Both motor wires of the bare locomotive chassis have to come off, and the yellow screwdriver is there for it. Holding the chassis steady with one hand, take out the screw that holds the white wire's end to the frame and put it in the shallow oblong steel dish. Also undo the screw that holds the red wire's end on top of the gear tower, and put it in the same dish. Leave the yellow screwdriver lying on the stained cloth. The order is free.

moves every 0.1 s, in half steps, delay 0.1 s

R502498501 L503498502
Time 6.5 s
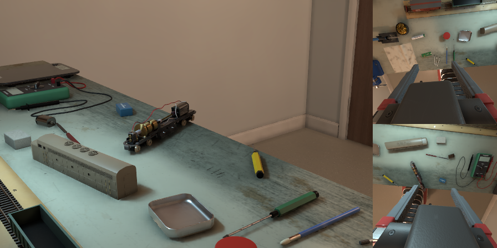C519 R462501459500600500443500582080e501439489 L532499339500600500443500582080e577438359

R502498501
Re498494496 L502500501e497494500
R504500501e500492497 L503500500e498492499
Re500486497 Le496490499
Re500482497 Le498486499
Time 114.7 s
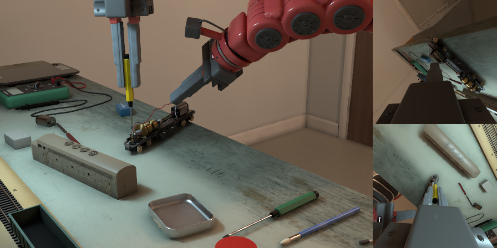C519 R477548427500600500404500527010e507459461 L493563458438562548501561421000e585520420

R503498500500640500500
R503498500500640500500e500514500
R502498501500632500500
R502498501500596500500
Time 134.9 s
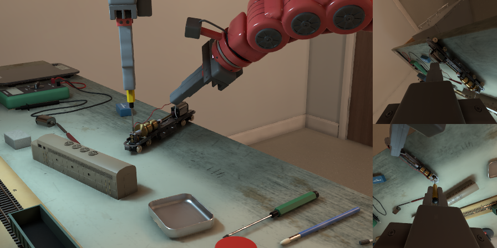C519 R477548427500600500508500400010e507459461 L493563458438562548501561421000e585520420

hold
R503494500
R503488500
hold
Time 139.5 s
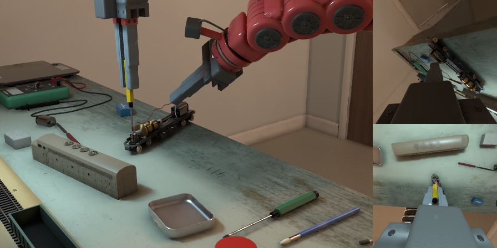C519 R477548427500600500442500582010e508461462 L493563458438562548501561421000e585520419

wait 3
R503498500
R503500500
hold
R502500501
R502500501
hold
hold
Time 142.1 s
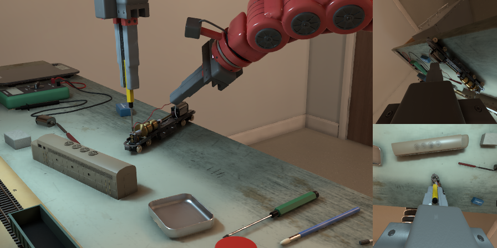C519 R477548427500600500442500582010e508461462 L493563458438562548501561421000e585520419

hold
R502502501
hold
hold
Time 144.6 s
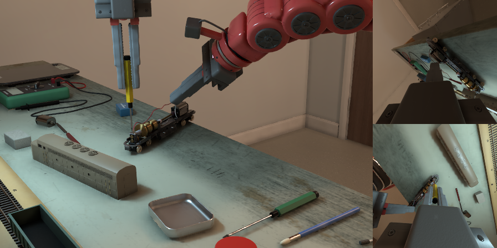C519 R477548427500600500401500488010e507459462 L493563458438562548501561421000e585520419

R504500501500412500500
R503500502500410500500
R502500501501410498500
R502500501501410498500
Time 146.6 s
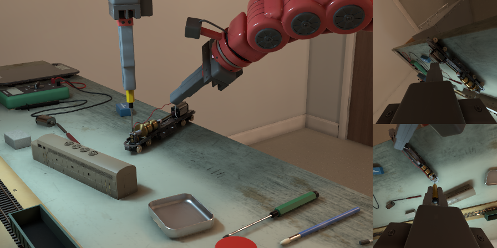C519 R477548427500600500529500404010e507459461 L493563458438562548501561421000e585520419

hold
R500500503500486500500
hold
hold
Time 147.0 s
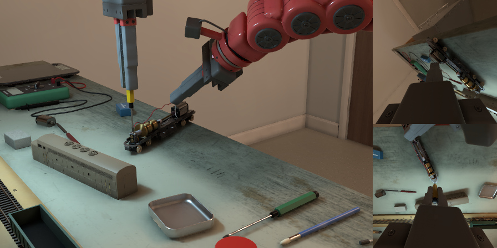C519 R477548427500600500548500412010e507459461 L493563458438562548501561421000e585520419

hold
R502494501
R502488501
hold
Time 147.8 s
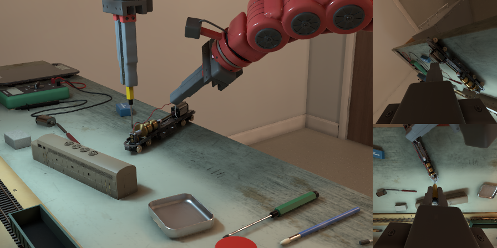C519 R477547427500600500548500413010e507458461 L493563458438562548501561421000e585520419

R503500500
R501504498500506500500
R501504498500542500500
R500502500500584500500
R502498501500616500500e500510500
R502498501500628500500 Le496504505
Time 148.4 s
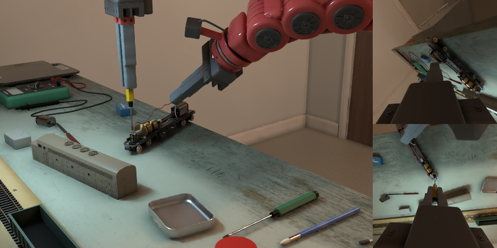C519 R477548427500600500531500405010e507458461 L493563458438562548501561421000e585520419

R503498502500632500500e500506500 Le498506506
R503498502502634501500
R502494501502636501500
R504496501500636500500
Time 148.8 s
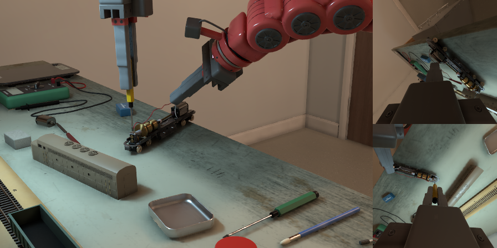C519 R477548427500600500460500408010e507459461 L493563458438562548501561421000e585520420

R506498499500636500500
R504498501500636500500e499510502
R503498500500634500500
R503498500500628500500
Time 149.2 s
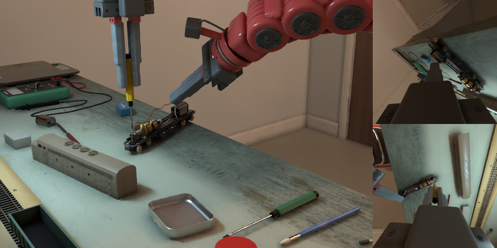C519 R477548427500600500408500462010e507459461 L493563458438562548501561421000e585520420

R502500501500592500500
R500500500500552500500
hold
hold
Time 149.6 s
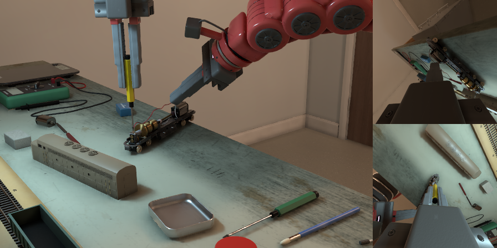C519 R477548427500600500402500519010e508461462 L493563458438562548501561421000e585520420

hold
hold
hold
R503498500
hold
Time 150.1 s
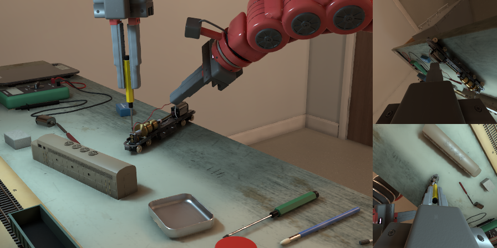C519 R477548427500600500402500520010e508461461 L493563458438562548501561421000e585520420

R503500500500502500500
hold
R501502498
hold
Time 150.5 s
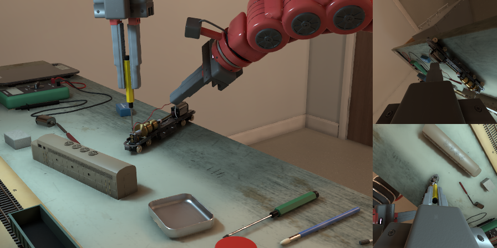C519 R477548427500600500402500521010e508461461 L493563458438562548501561421000e585520420

hold
hold
R500498500
R500496500
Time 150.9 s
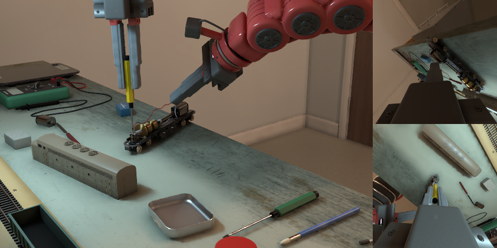C519 R477548427501600501402500521010e508461461 L493563458438562548501561421000e585520420

hold
R502496501
hold
hold
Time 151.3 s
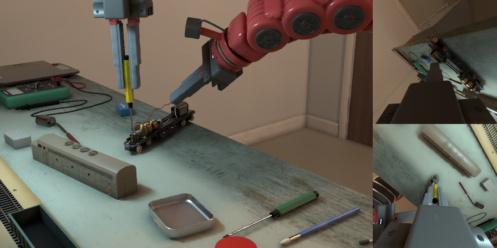C519 R477548427500600500402500521010e508461461 L493563458438562548501561421000e585520420

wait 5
R502500501
hold
hold
R503500500
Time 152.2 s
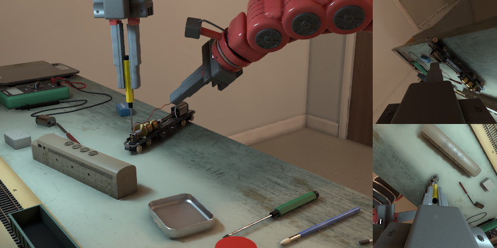C519 R477548427500600500402500521010e508461461 L493563458438562548501561421000e585520420

R503502500
hold
hold
hold
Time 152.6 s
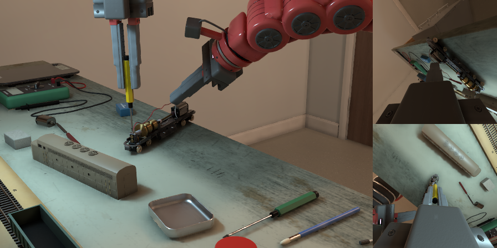C519 R477548427500600500402500521010e508461461 L493563458438562548501561421000e585520420

R503498500
R503496500
hold
hold
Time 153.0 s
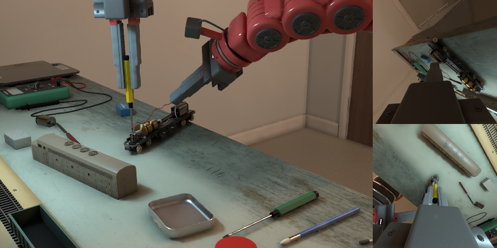C519 R477548427500600500402500521010e508461461 L493563458438562548501561421000e585520420

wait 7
R502500501
hold
R503500500
R503500500
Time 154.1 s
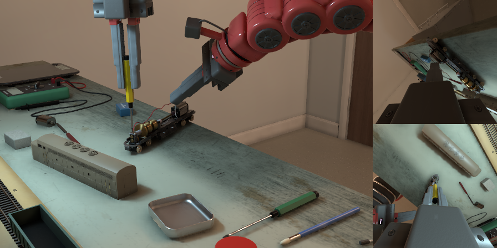C519 R477548427500600500402500521010e508461461 L493563458438562548501561421000e585520420

R503502500
hold
hold
hold
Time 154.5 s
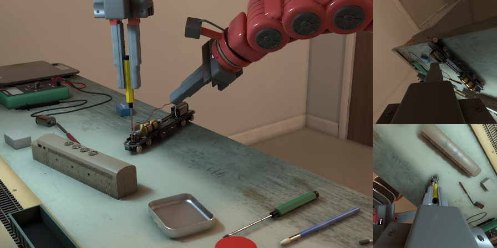C519 R477548427500600500402500521010e508461461 L493563458438562548501561421000e585520420

hold
R503502500500494500500
R503502500500472500500
R503502500500444500500
R502502501498424499500
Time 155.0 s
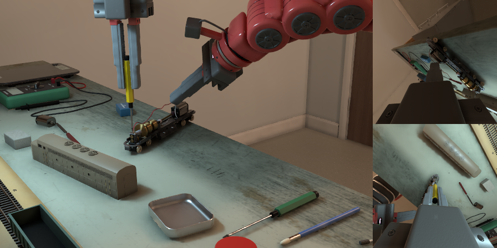C519 R477548427500600501401500517010e508461461 L493563458438562548501561421000e585520420

R502502501498414499500
R502502501498410499500
R504500501500408500500
R504500501500408500500
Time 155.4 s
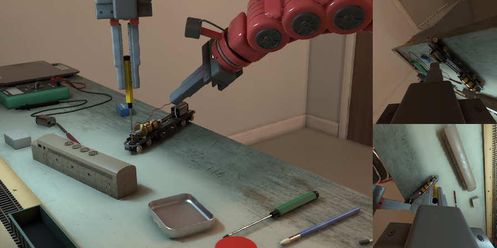C519 R477548427500600500404500473010e507460461 L493563458438562548501561421000e585520420

R506500502500412500500
R506500502500438500500
hold
hold
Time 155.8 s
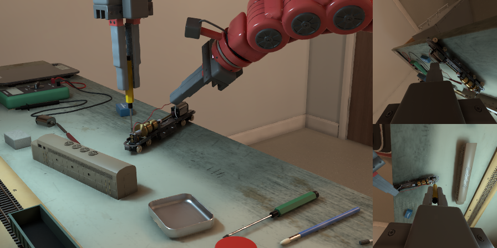C519 R477548427500600499427499432010e507459461 L493563458438562548501561421000e585520420

R503500502501496498500
hold
hold
hold
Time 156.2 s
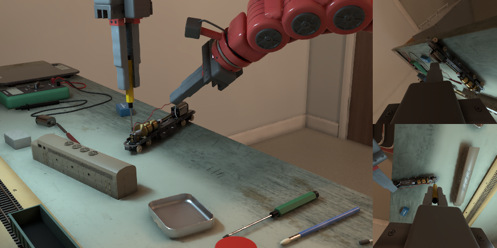C519 R477548427500600499431499427010e507459462 L493563458438562548501561421000e585520420

R506500499502472501500
R506500499502444501500
R504500501500422500500
R503502500501414498500
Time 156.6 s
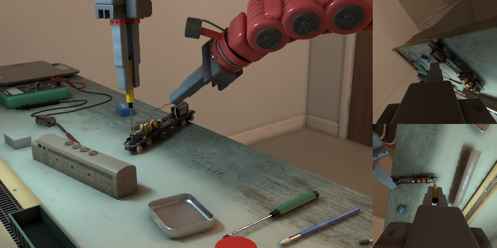C519 R477548427499600500441499419010e507459461 L493563458438562548501561421000e585520420

R503502500501410498500
R503502500500410500500
R504502498500410500500
R504500498500414500500
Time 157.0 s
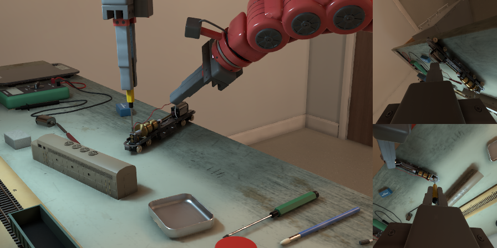C519 R477548427500600500486500401010e507459461 L493563458438562548501561421000e585520420

R504500498500438500500
hold
R503500500498486499500
hold
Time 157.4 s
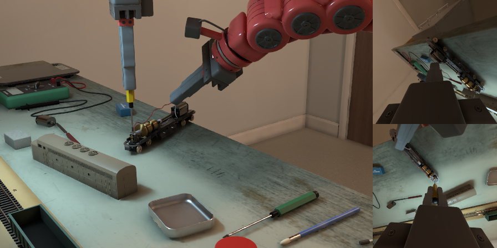C519 R477548427499600501524501403010e507459461 L493563458438562548501561421000e585520420

hold
hold
hold
R504494498
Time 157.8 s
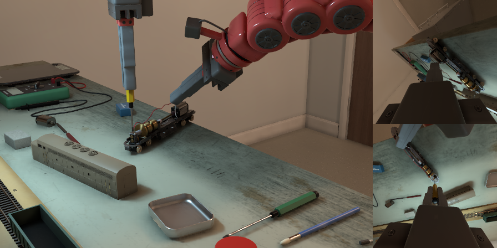C519 R477548427500600500526500404010e507459461 L493563458438562548501561421000e585520420

R504488498
hold
R502490501
hold
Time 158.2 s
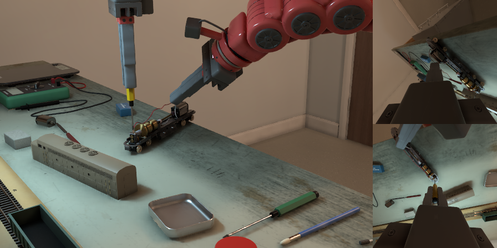C519 R477547427500600500526500403010e507458461 L493563458438562548501561421000e585520420

hold
R503498500
hold
R501500498
R501502498
R501502498500522500500
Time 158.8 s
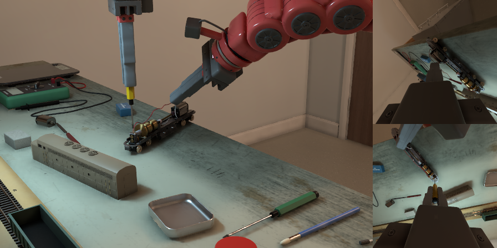C519 R477547427500600500526500403010e507458461 L493563458438562548501561421000e585520420

R500502500500560500500
R502500501500596500500
R502498501500618500500e500510500
R502498501500626500500
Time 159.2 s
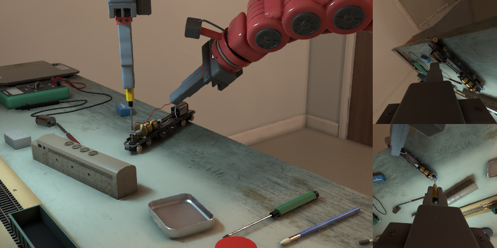C519 R477548427500600500492500400010e507459461 L493563458438562548501561421000e585520420

R502498501500628500500
R503498502500628500500
R503496500502628501500
R503496500502628501500
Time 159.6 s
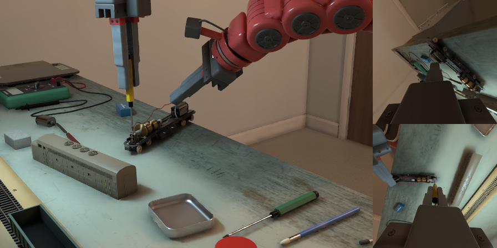C519 R477548427500600500435500424010e507460462 L493563458438562548501561421000e585520420

R503496500500630500500
R501498498500608500500
R501500498500570500500
hold
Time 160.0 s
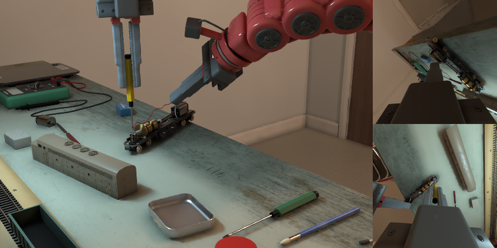C519 R477548427500600500401500484010e508460462 L493563458438562548501561421000e585520420

hold
hold
hold
R502498501
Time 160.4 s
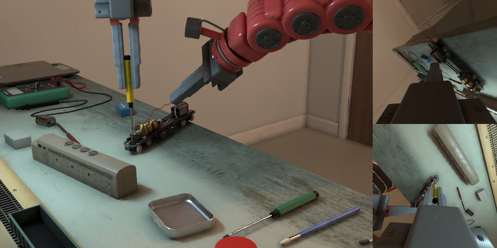C519 R477548427500600500400500498010e508461461 L493563458438562548501561421000e585520420

hold
R502500501
hold
R503500500
R503502500
hold
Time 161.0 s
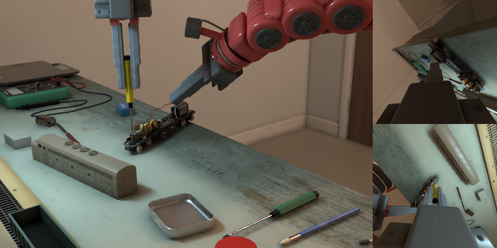C519 R477548427500600500400500498010e508461461 L493563458438562548501561421000e585520420

hold
hold
hold
R503498500
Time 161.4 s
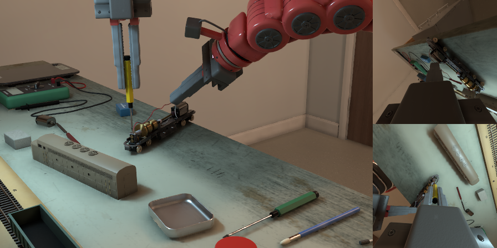C519 R477548427500600500400500498010e508461461 L493563458438562548501561421000e585520420

R503496500
hold
hold
hold
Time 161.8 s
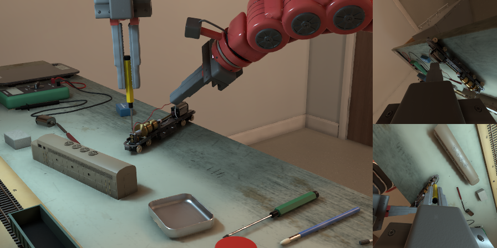C519 R477548427500600500400500498010e508461461 L493563458438562548501561421000e585520420

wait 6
R502500501
hold
hold
R503500500
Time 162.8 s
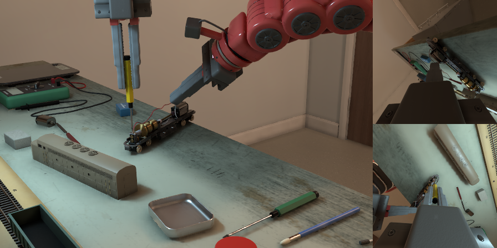C519 R477548427500600500400500498010e508461461 L493563458438562548501561421000e585520420

R503502500
hold
hold
hold
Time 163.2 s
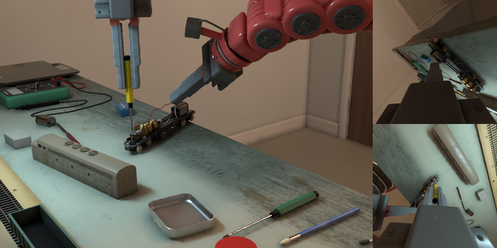C519 R477548427500600500400500498010e508461461 L493563458438562548501561421000e585520420

R503498500
R503496500
hold
hold
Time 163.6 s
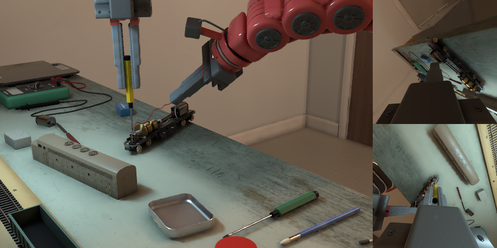C519 R477548427500600500400500498010e508461461 L493563458438562548501561421000e585520420

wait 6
R502498501
R502500501
hold
R503500500
hold
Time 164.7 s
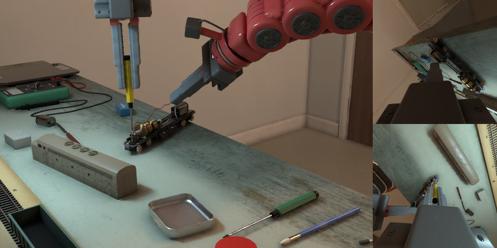C519 R477548427500600500400500498010e508461461 L493563458438562548501561421000e585520420

R503502500
hold
hold
hold
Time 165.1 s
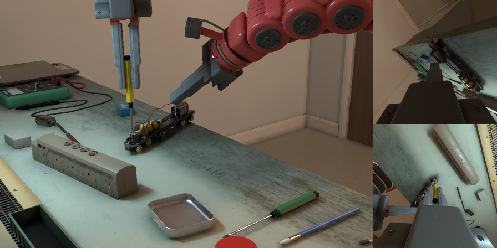C519 R477548427500600500400500498010e508461461 L493563458438562548501561421000e585520420

hold
R503502500500496500500
R503502500500474500500
R503502502498448499500
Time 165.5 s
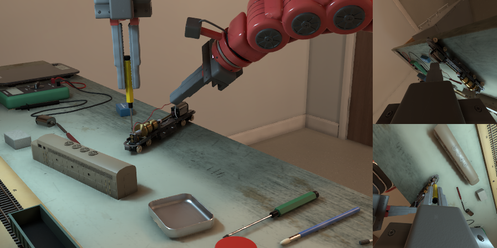C519 R477548427500600500400500498010e508461461 L493563458438562548501561421000e585520420

R503500502498428499500
R503500502498420499500
R504500501500416500500
R504500501500416500500
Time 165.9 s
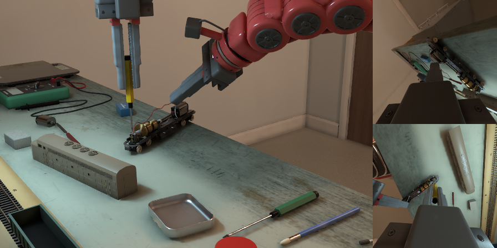C519 R477548427500600500406500465010e507460462 L493563458438562548501561421000e585520420

R506500499502414501500
R503500500501420498500
R503500500501442498500
hold
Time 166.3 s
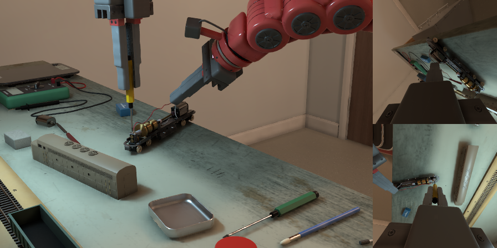C519 R477548427500600500436500423010e507459461 L493563458438562548501561421000e585520420

R503500502500488500500
hold
hold
hold
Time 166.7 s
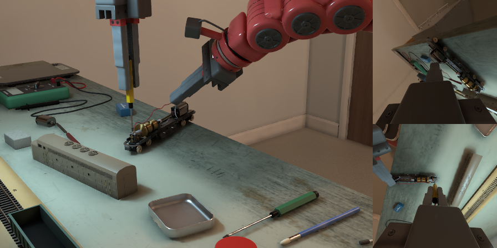C519 R477548427500600500443500418010e507459461 L493563458438562548501561421000e585520420

hold
hold
R503500502500496500500
R503500502500474500500
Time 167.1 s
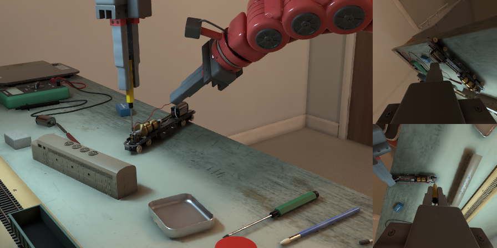C519 R477548427500600500444500417010e507459461 L493563458438562548501561421000e585520420

R503500502500448500500
R504500501502430501500
R504502501502420501500
R503502500501418498500
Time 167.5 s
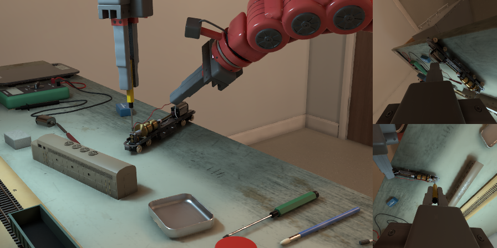C519 R477548427500600499463499407010e507459462 L493563458438562548501561421000e585520420

R503502500501416498500
R503502500501416498500
R502502501500420500500
R502502501500442500500
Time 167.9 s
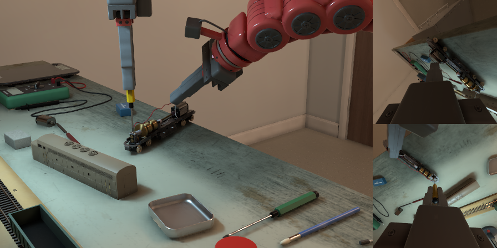C519 R477548427500600500509500400010e507459461 L493563458438562548501561421000e585520420

hold
hold
hold
hold
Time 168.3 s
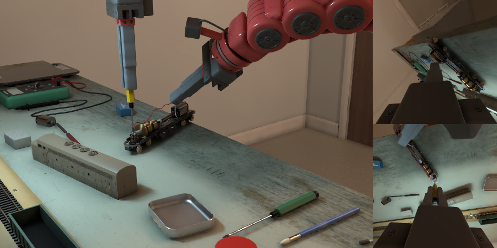C519 R477548427500600500534500406010e507459461 L493563458438562548500561421000e585520420

hold
R502494501
R503488502
hold
